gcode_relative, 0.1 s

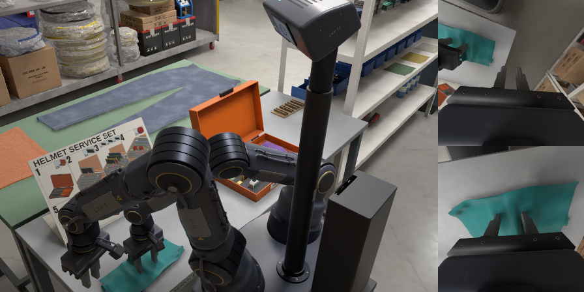R 348 208 22, 0 0 -100, 4 100 0, 46. L 295 405 181, 9 3 -100, -25 97 0, 20. Base. Camera -364 670 976, 56 -62 -54, -74 -67 0

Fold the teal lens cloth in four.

T1 G91 G1 X0.3 Y0.1 Z-4.2
